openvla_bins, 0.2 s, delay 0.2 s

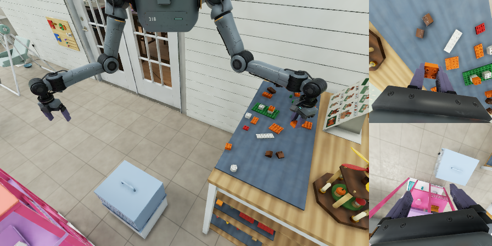R -707 -28 1046, 2 72 70, 100 4 -7, 94. L 560 1 929, 3 72 69, -30 -66 69, 31. Base. Camera 1698, -2 -72 -70

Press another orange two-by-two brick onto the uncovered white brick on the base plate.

128 128 128 128 128 128 255 124 109 158 128 119 118 0 128 128 128
